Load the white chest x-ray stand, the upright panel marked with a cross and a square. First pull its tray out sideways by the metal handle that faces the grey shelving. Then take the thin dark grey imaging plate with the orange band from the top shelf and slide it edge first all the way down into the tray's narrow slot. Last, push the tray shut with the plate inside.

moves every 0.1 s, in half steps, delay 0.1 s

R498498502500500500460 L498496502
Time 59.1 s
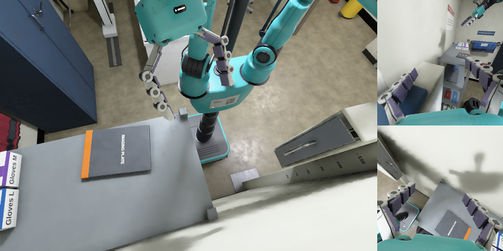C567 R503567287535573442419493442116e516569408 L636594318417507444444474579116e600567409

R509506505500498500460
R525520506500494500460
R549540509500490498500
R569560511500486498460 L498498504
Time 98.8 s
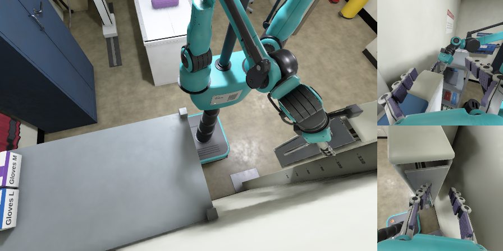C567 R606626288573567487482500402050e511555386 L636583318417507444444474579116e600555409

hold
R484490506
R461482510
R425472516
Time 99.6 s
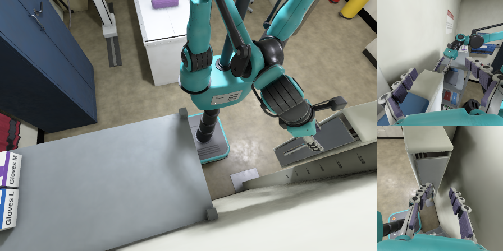C567 R592621290573567486482500402050e506555396 L636583318417507444444474579116e600555409

R429476513
R460486506
R482492504
hold
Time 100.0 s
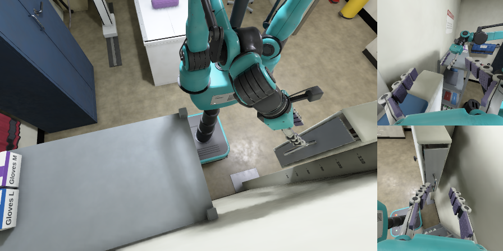C567 R578617293573567486482500402050e505556404 L636583318417507444444474579116e600555409

hold
hold
hold
hold
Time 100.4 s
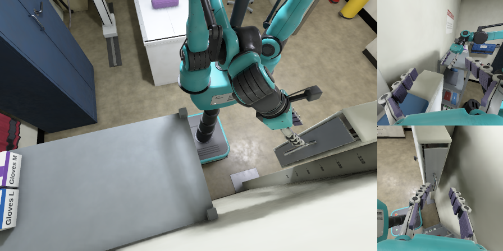C567 R577616293573567486482500402050e505556404 L636583318417507444444474579116e600555409

hold
R496498500
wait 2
R496496502
hold
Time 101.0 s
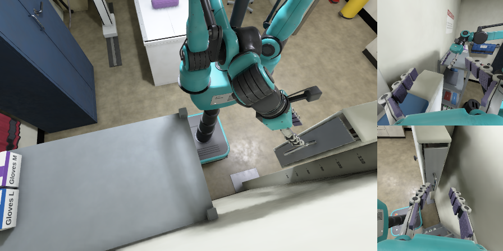C567 R577616293573567486482500402050e505556404 L636583318417507444444474579116e600555409

hold
hold
hold
hold
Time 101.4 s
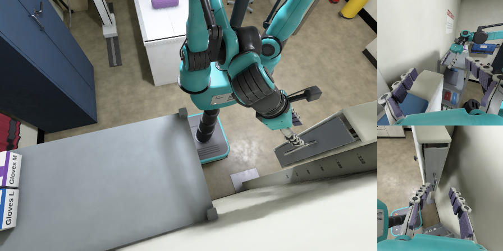C567 R577616293573567486482500402050e505556404 L636583318417507444444474579116e600555409

hold
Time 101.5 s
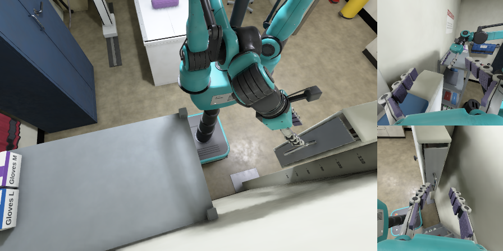C567 R577616293573567486482500402050e505556404 L636583318417507444444474579116e600555409

hold
hold
hold
hold
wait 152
done
